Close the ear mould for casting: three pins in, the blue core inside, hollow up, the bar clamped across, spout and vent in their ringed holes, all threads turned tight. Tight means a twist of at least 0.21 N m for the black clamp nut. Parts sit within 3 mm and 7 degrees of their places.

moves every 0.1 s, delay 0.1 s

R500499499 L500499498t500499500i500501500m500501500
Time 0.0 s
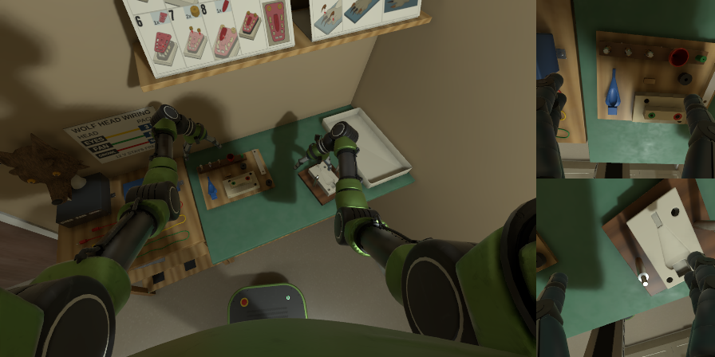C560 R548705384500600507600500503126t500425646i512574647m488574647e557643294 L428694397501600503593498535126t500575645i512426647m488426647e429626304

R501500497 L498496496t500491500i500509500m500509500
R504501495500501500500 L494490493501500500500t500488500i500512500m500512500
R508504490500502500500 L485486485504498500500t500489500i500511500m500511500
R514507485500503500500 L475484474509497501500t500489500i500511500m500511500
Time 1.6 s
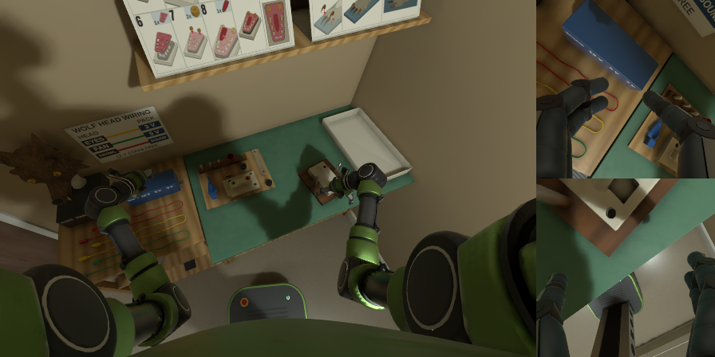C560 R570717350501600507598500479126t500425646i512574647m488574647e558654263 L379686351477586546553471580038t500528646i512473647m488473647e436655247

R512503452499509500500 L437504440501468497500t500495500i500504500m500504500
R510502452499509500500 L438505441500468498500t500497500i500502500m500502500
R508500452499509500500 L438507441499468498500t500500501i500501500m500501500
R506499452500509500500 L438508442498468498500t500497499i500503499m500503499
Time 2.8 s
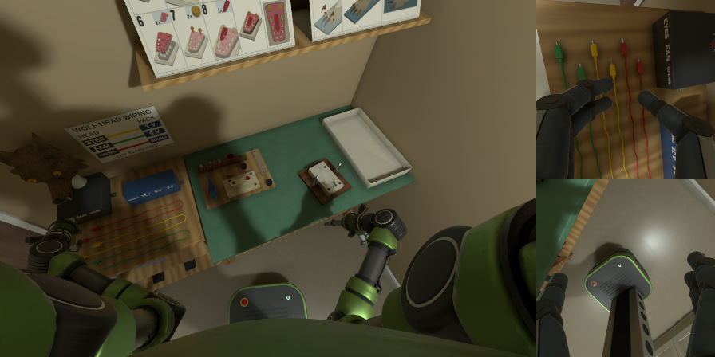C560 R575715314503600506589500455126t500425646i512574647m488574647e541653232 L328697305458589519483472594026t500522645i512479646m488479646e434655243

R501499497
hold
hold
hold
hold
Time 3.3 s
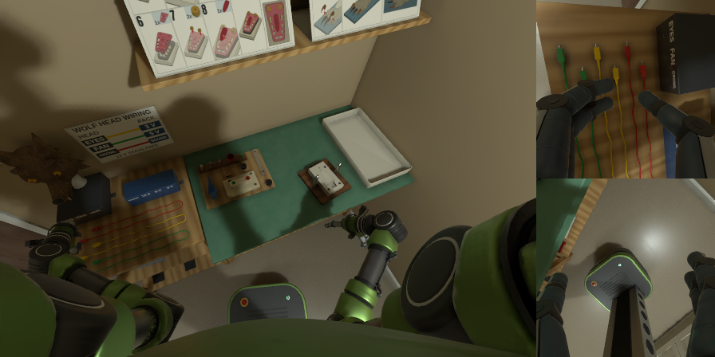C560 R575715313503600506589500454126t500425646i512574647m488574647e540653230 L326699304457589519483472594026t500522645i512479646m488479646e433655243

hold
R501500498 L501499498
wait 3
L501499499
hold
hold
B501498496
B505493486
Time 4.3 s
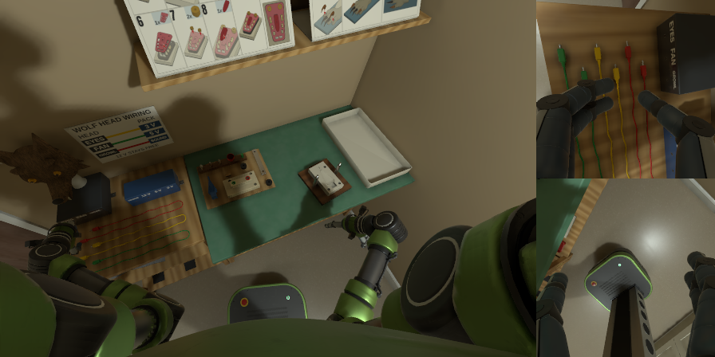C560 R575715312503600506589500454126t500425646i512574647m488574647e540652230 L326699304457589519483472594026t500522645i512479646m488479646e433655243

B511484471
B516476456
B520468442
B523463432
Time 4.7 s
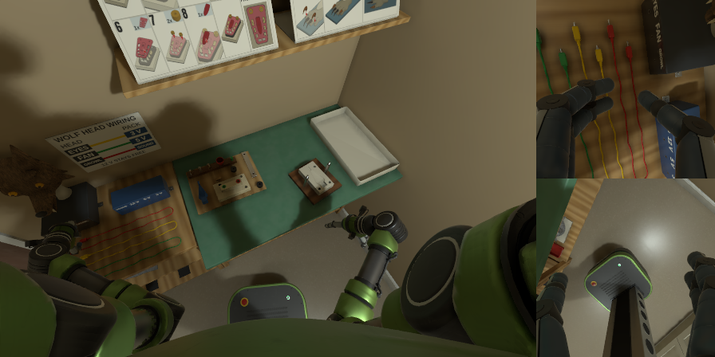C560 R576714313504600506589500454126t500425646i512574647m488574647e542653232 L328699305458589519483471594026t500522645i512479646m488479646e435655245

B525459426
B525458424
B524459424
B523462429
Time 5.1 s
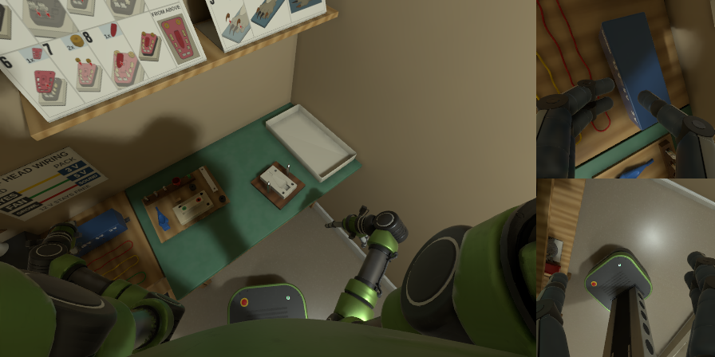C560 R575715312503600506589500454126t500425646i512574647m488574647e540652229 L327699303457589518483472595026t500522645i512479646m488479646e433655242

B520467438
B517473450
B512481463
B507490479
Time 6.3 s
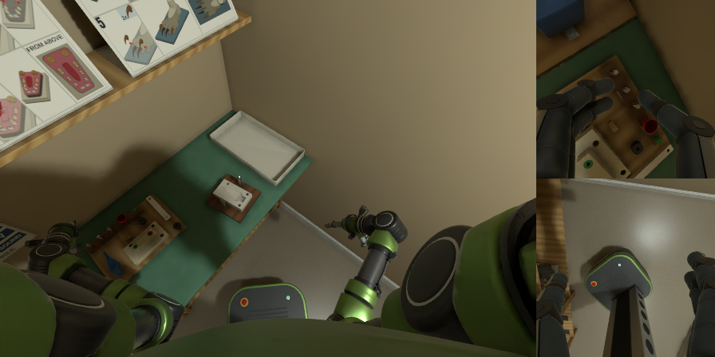C560 R575715312503600506589500454126t500425646i512574647m488574647e540652230 L327699304457589519483472594026t500522645i512479646m488479646e433655243

hold
hold
L495500500499500498500
L490502502498500496500
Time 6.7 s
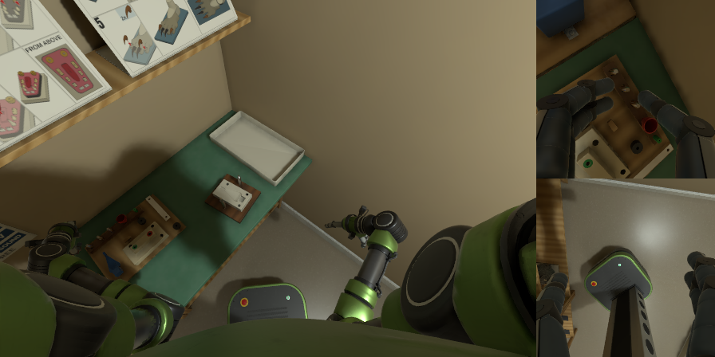C560 R575715312503600506589500454126t500425646i512574647m488574647e540652230 L327699304457589519483472594026t500522645i512479646m488479646e433655243

L484509504495500490500
L480518505491500484500
L477528505488500477500
L478535505485499473500
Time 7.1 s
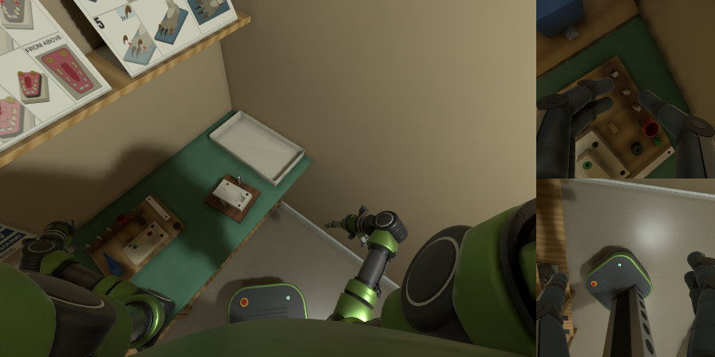C560 R575715312503600506589500454126t500425646i512574647m488574647e540652230 L322701305465592515481477596026t500522645i512479646m488479646e425653246

L482537504485499473500
L488535503487499476500
L494529501491500483500
L499522500494500489500
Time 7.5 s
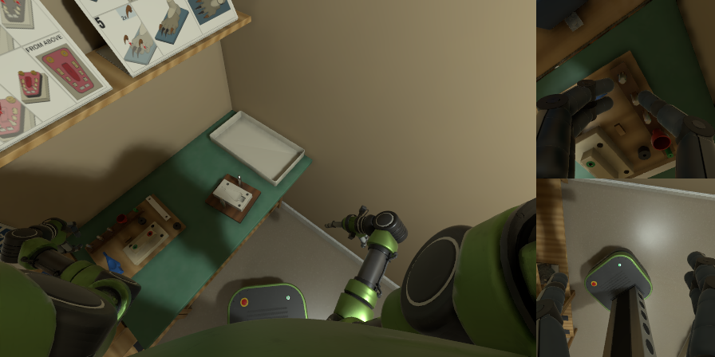C560 R575715312503600506589500454126t500425646i512574647m488574647e540652230 L317713306492600500477498597026t500522645i512479646m488479646e405645255

L501513499
hold
L501502499
hold
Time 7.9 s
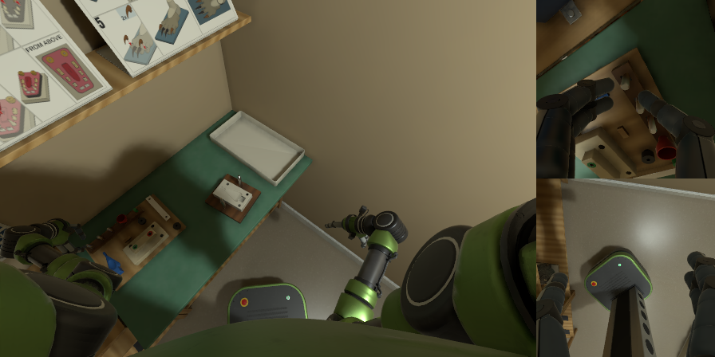C560 R575715312503600506589500454126t500425646i512574647m488574647e540652230 L317719306502600494477506597026t500522645i512479646m488479646e397641259

hold
hold
L502504500t500497500i500503500m500503500
L502509500t500498500i500501500m500501500
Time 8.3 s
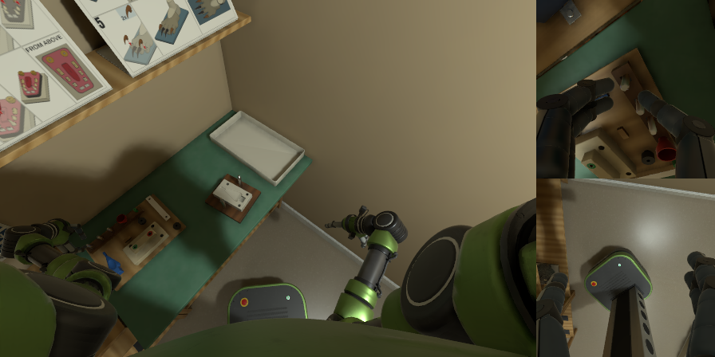C560 R575715312503600506589500454126t500425646i512574647m488574647e540652230 L317720306502600494477506597025t500522645i512480646m488480646e397640259

L503517500t500497500i500502500m500502500
L502521500t500499500i500500501m500500501
L502521500t500498500i500502500m500502500
L501517500i500502500m500502500
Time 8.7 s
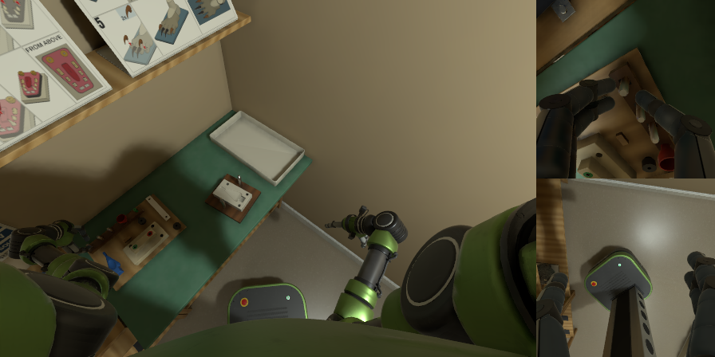C560 R575715312503600506589500454126t500425646i512574647m488574647e540652230 L317725306502600494477506597021t500519645i512481647m488481647e395640260

L501510500t500497499i500502499m500502499
Lt500501500i500500501m500500501
Lt500500501i500501500m500501500
hold
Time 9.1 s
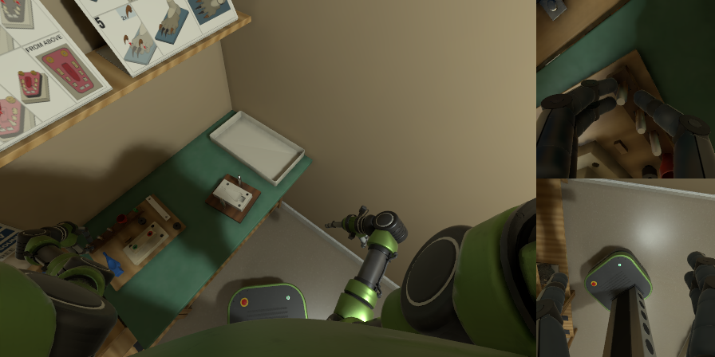C560 R575715312503600506589500454126t500425646i512574647m488574647e540652230 L317729306502600494477506597018t500518645i512482647m488482647e393638260

L501499499i500501500m500501500
hold
Lt500495500i500504500m500504500
Lt500494500i500505500m500505500
Lt500494500i500505500m500505500
Lt500494500i500505500m500505500
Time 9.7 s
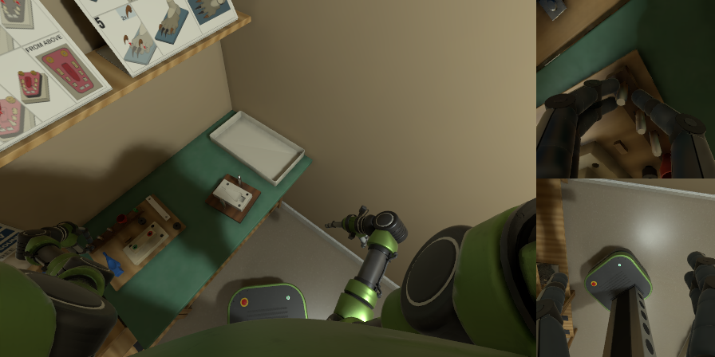C560 R575715312503600506589500454126t500425646i512574647m488574647e540652230 L317729306502600494477506597010t500513646i512487647m488487647e393638261

Lt500494500i500505500m500505500
Lt500494500i500506500m500505500
Lt500499499i500506499m500506499
Lt500496498i500503499m500503499
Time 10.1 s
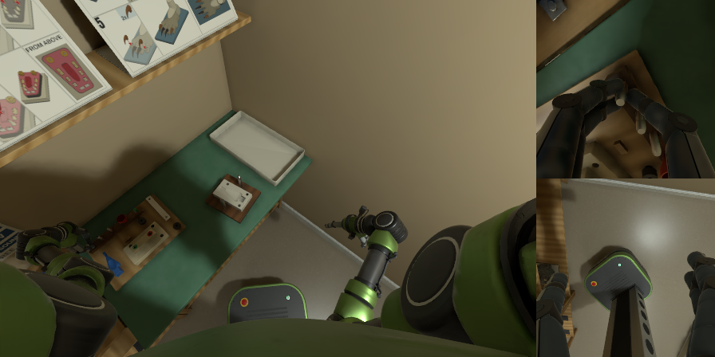C560 R575715312503600506589500454126t500425646i512574647m488574647e540652230 L317729306501600494477506597001t500509647i512490647m488490647e393638261

Lt500495497i500503498m500503498
hold
hold
hold
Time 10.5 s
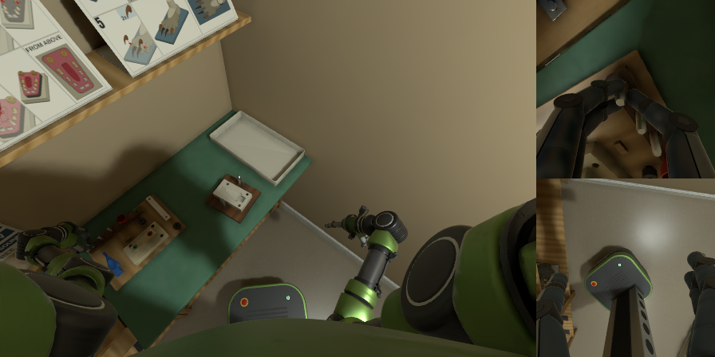C560 R575715312503600506589500454126t500425646i512574647m488574647e540652230 L317729306502600494477506597000t500509646i512491647m488492647e393638261

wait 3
L501498500
hold
hold
L501490499
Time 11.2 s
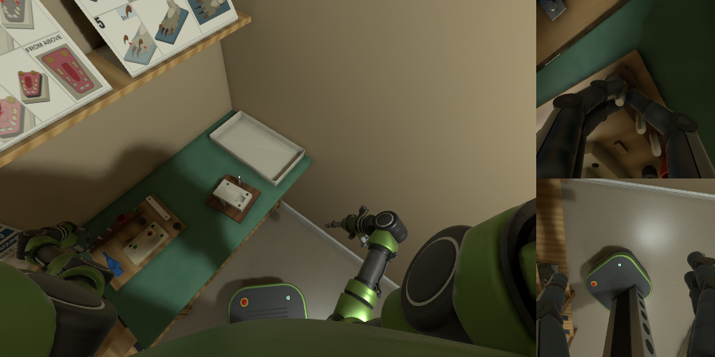C560 R575715312503600506589500454126t500425646i512574647m488574647e540652230 L317729307502600494477506597000t500508646i512491647m488491647e393638261

L502481499
L505467501500501501500
L511457504501501502500
L528452513505503508500
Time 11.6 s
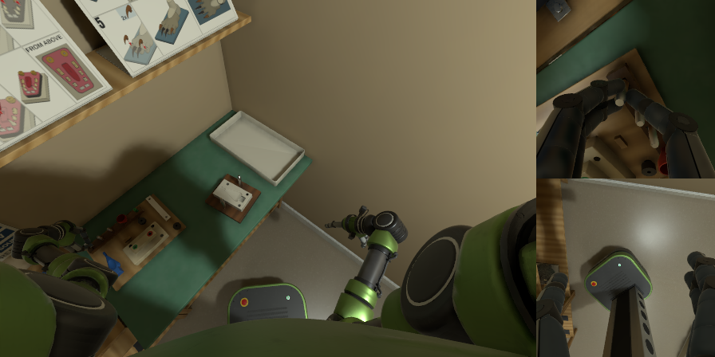C560 R575715312503600506589500454126t500425646i512574647m488574647e540652230 L317725307501600494477506597000t500508646i512491647m488491647e396640260

L547455520509506514500
L564463528515510522500
L574470532519514527500
L579477534521518529500
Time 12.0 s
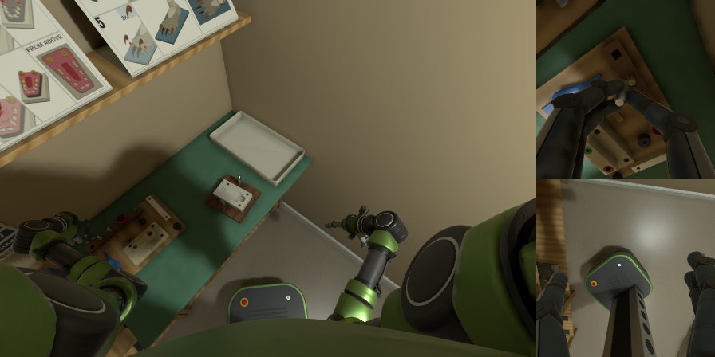C560 R575715312503600506589500454126t500425646i512574647m488574647e540652230 L328711312489599502482496598000t500508645i512491647m488491647e414649254

L580481535520520527500
L579486536515522520500
L578489537510522513500
L577492538505523507500
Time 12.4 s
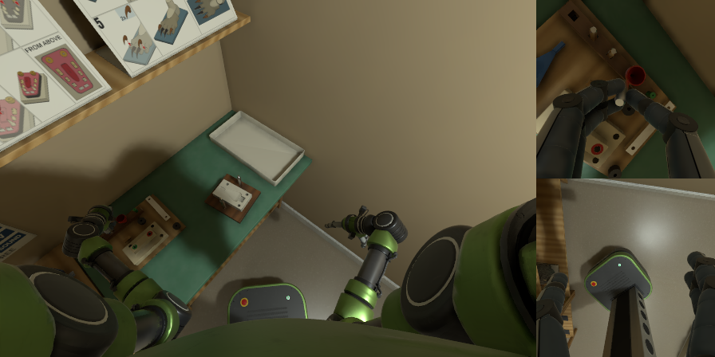C560 R575715312503600506589500454126t500425646i512574647m488574647e539652230 L350704324465590526506474596000t500508645i512491647m488491647e439655242

L577493539502523503500
L577495539500524501500
L577496539499524501500
L577498538499524501500
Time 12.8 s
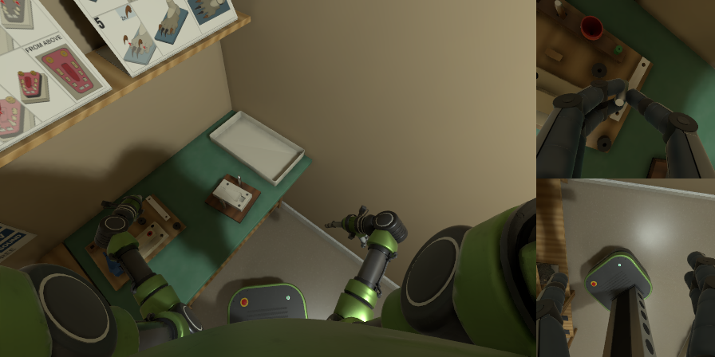C560 R575715312503600506589500454126t500425646i512574647m488574647e540652230 L374702336467586538530472591000t500508645i512491647m488491647e446655236

L577499539500523501500
L577500539500523500500
L577502539499524500500
L577503540493524499500
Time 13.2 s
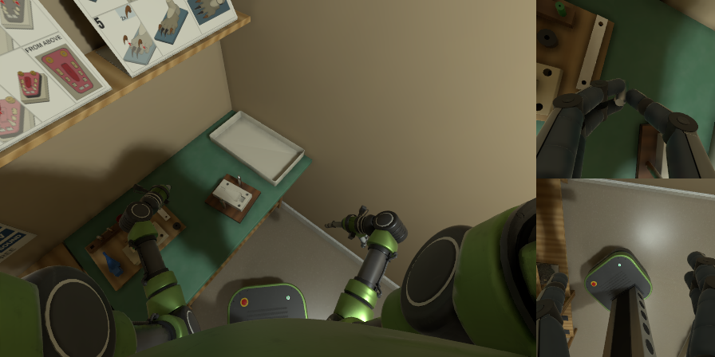C560 R575715312503600506589500454126t500425646i512574647m488574647e540652230 L398701349475586544552474581000t500508645i512491647m488491647e445655235

L577504541486524498500
L577506542476523496500
L576508543468521496500
L575512543464518496500
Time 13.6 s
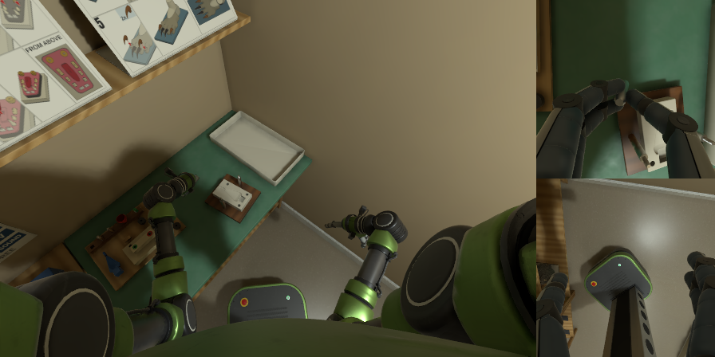C560 R575715312503600506589500454126t500425646i512574647m488574647e540652230 L422703361487591538571482568000t500508645i512491647m488491647e441655245

L572515541464515498500
L563519534471511499500
L551523526480507499500
L534524515489504499500
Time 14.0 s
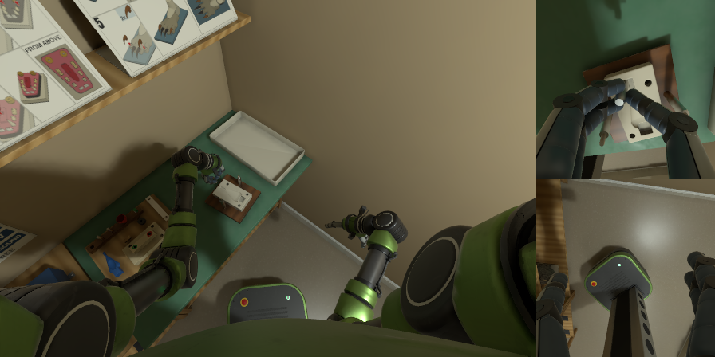C560 R575715312503600506589500454126t500425646i512574647m488574647e540652229 L444708373493600504582503558000t500508645i512491647m488491647e440648274

L519522507
L508515502498501500500
hold
L500503500500500500500
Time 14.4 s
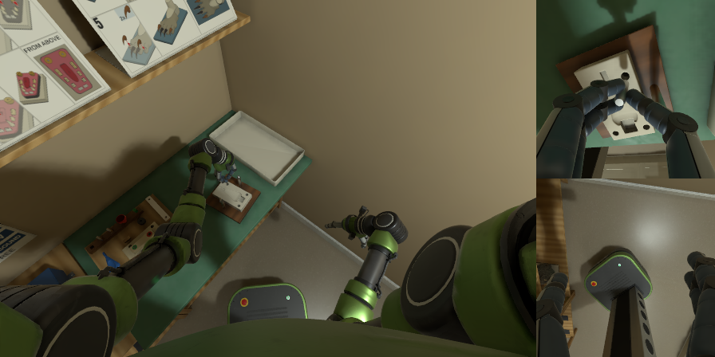C560 R575715312503600506589500454126t500425646i512574647m488574647e539652229 L453715377494600494584509554000t500508645i512491647m488491647e442643285

hold
hold
hold
hold
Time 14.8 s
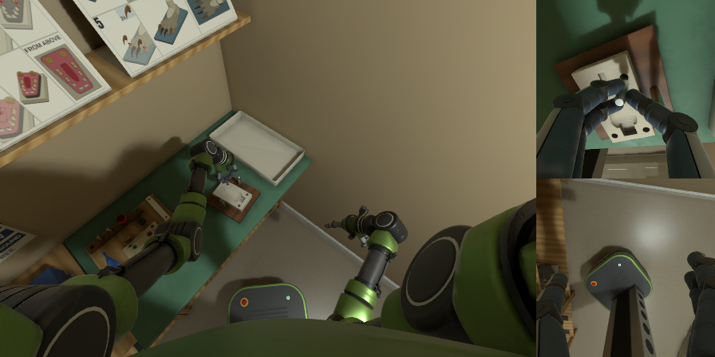C560 R575715312503600506589500454126t500425646i512574647m488574647e539652229 L453716377494600494584509554000t500508645i512491647m488491647e442642286

hold
hold
L499500498
hold
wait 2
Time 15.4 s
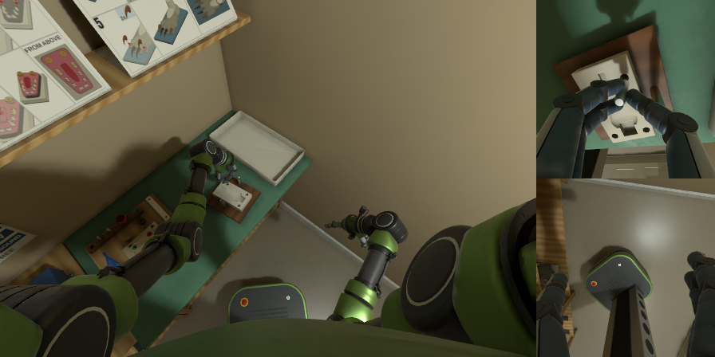C560 R575715312503600506589500454126t500425646i512574647m488574647e539652230 L453717377494600494584509554000t500508645i512491647m488491647e442643286

hold
L499501499501500501500
L499503500502500502500
L499505500
L499507499501500502500
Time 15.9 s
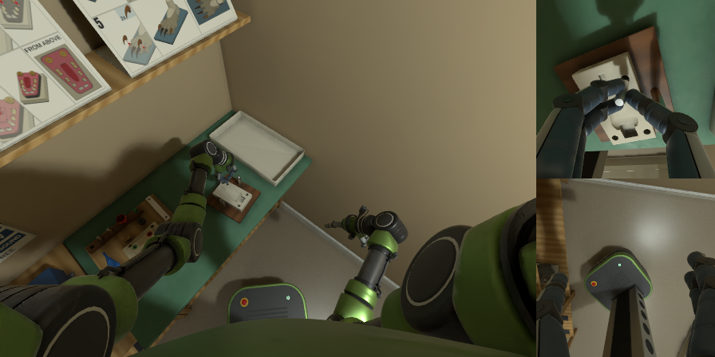C560 R575715312503600506589500454126t500425646i512574647m488574647e539652230 L452717377492600495583509554000t500508645i512491647m488491647e442643285

L500507498
L500507499
L500507499
L500507499
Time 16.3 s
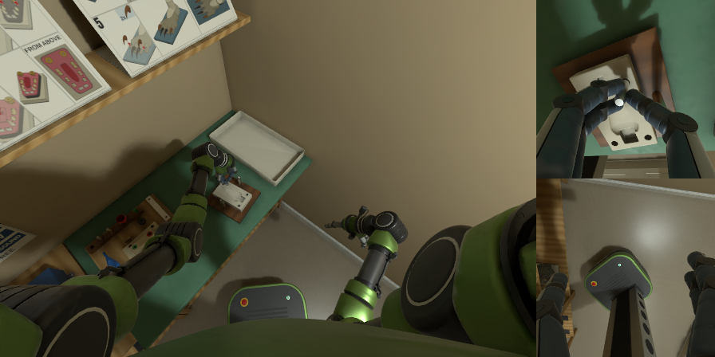C560 R575715312503600506589500454126t500425646i512574647m488574647e539652230 L452720377491599495583510554000t500508645i512491647m488491647e442643285

L500507499
L500507499
L500507500
L500507499
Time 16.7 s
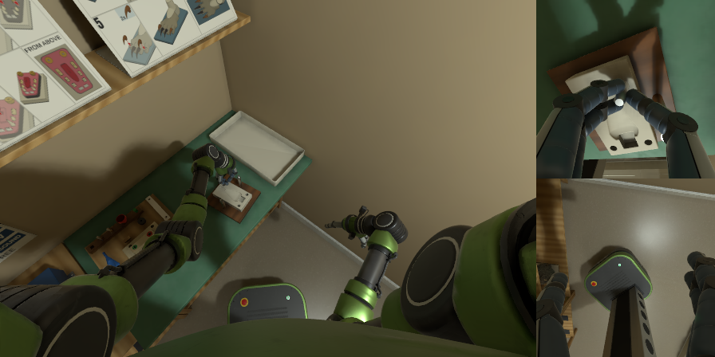C560 R575715312503600506589500454126t500425646i512574647m488574647e539652230 L452722377491599495583510554000t500508645i512491647m488491647e442642286

hold
hold
hold
hold
Lt500498499i500501499m500501499
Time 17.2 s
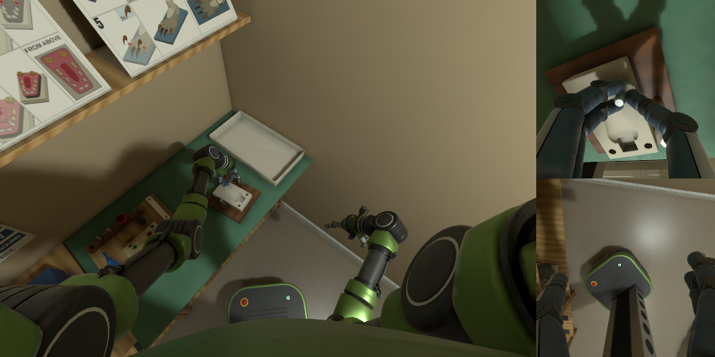C560 R575715312503600506589500454126t500425646i512574647m488574647e539652230 L452723377491599495583510554000t500508645i512491647m488492646e442642287

Lt500504500i500496500m500496500
Lt500512500i500490500m500490500
Lt500513500i500489500m500488500
Li500491500
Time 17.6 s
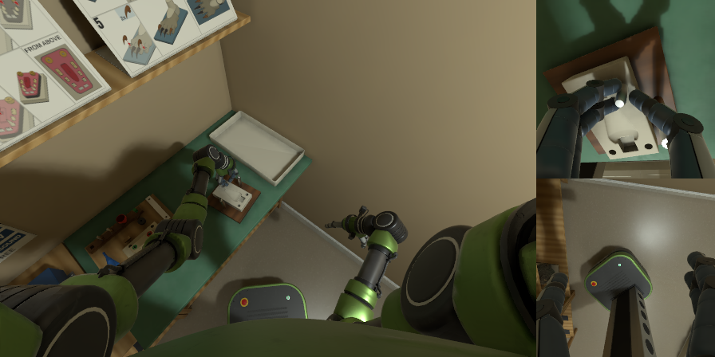C560 R575715312503600506589500454126t500425646i512574647m488574647e539652230 L452724377491599495583510554013t500515645i512485647m488486646e442642287

hold
Li500498500
hold
L500495499
L500487499
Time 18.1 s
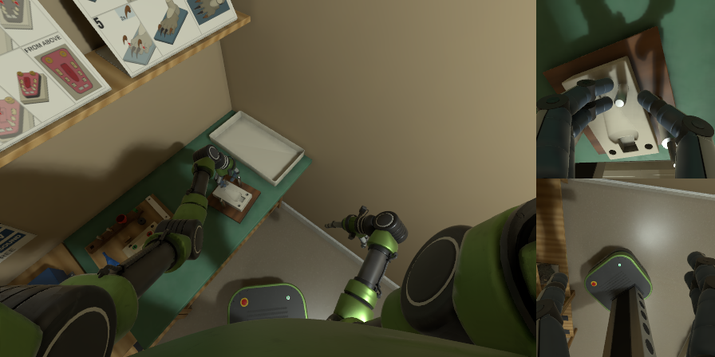C560 R575715312503600506589500454126t500425646i512574647m488574647e539652230 L452724377491599495583510554026t500522645i512479647m488479646e442642287

L495476497501500500500
L488465493503499500500
L473461485509497500500
L456463475518494500500
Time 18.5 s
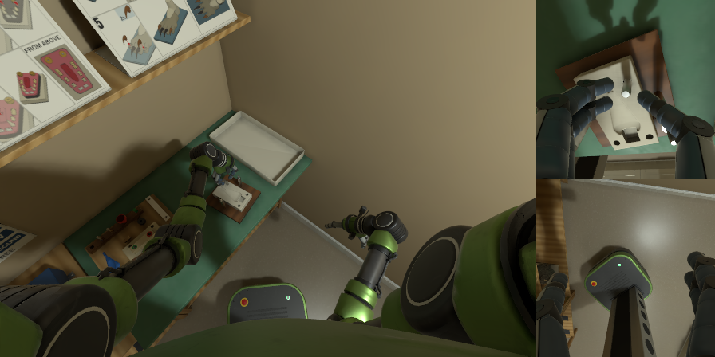C560 R575715312503600506589500454126t500425646i512574647m488574647e539652229 L450717376491600497583509555026t500522645i512479647m488479646e442643284

L441470466528489500500
L432477460535485501500
L427483458537481502500
L425487457534478503500
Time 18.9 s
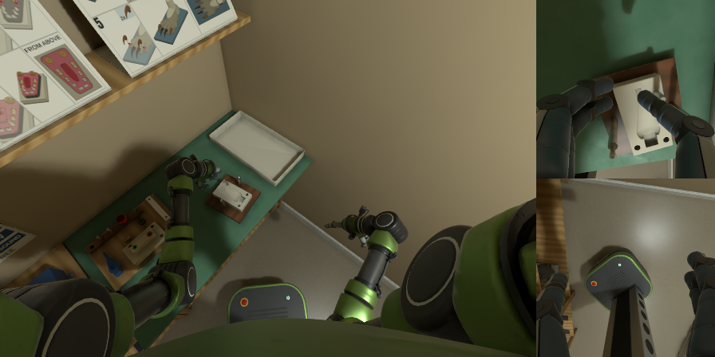C560 R575715312503600506589500454126t500425646i512574647m488574647e540652230 L433708368490597524577492564026t500522645i512479647m488479646e439652262

L424490458526476502500
L422493459516475501500
L422495460508475500500
L421497461504475499500
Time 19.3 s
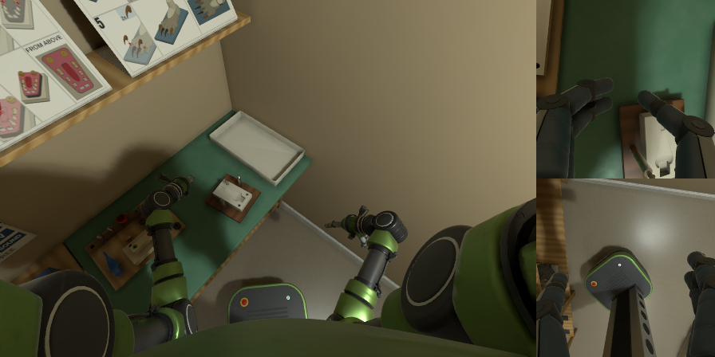C560 R575715312503600506589500454126t500425646i512574647m488574647e540652230 L410704357481587545559474576026t500522645i512479647m488479646e442655239

L421498461502475498500
L421500460502475498500
L421501460502475498500
L422502460502475499500
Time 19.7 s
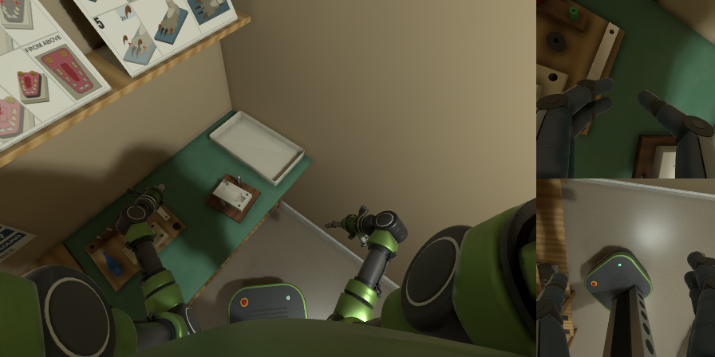C560 R575715312503600506589500454126t500425646i512574647m488574647e540652230 L386704345472586542538470588026t500522645i512479647m488479646e445655236

L421503460500475497500
L421505461497475494500
L421507462491475488500
L421510463484476481500
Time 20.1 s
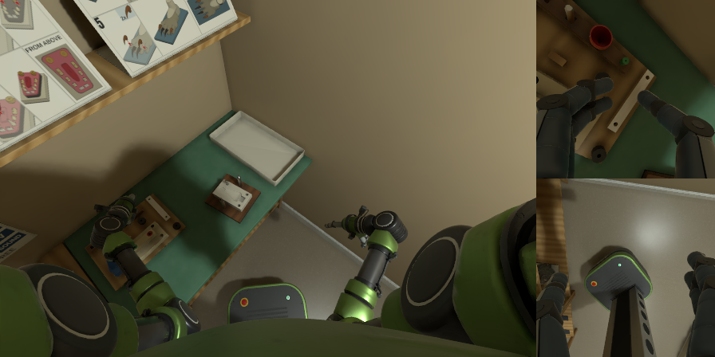C560 R575715312503600506589500454126t500425646i512574647m488574647e540652230 L361705333466588533512469594026t500522645i512479647m488479646e443655239

L421512464478478475500
L421515464476480471500
L428519467478484473500
L440523471483489479500
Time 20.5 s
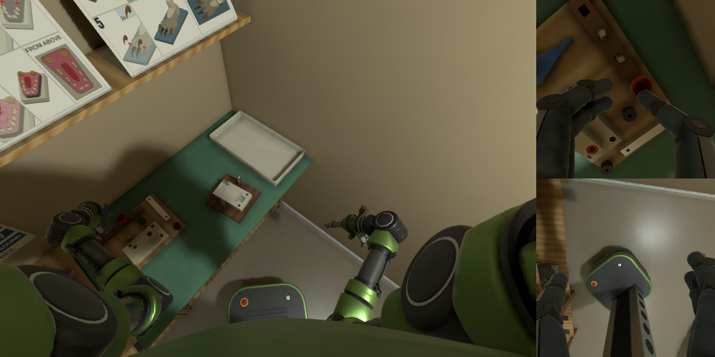C560 R575715312503600506589500454126t500425646i512574647m488574647e540652230 L338710322486599508485490598026t500522645i512479647m488479646e424653251

L458525478489494486500
L475524485494497493500
L489518491
L497511496
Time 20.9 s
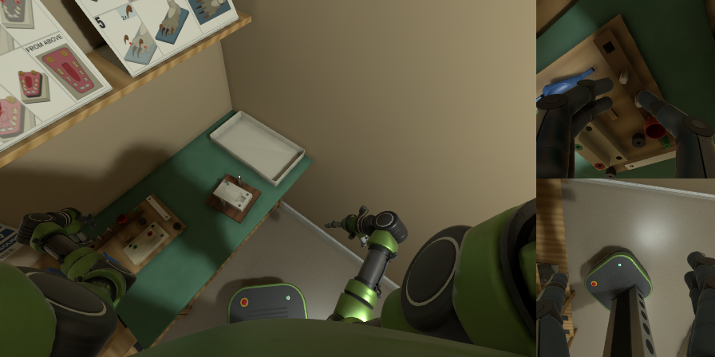C560 R575715312503600506589500454126t500425646i512574647m488574647e541652230 L325718315502600495477505597026t500522645i512479647m488479646e404644260

hold
hold
hold
hold
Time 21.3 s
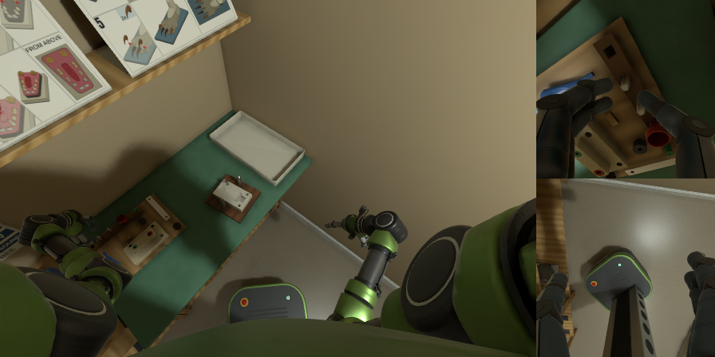C560 R575715312503600506589500454126t500425646i512574647m488574647e540652230 L324720314502600494477506597026t500522645i512479647m488479646e401643261

hold
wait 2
L502498500
L502498500
hold
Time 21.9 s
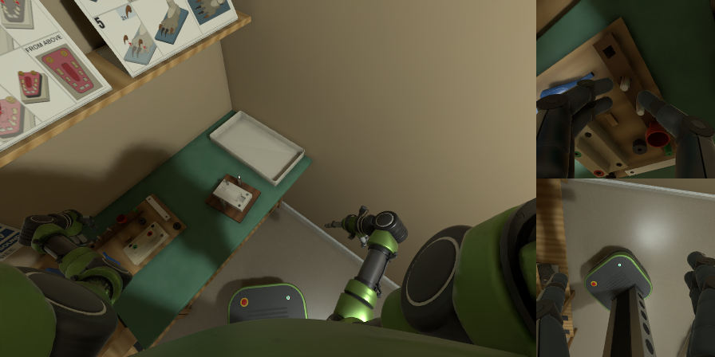C560 R575715312503600506589500454126t500425646i512574647m488574647e540652230 L324720315501600494477506597026t500522645i512479647m488479646e401643261

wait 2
L502504499t500496500i500504500m500504500
L502509499
L502516500t500499500i500501500m500500501
L502520500t500497499i500503499m500502499
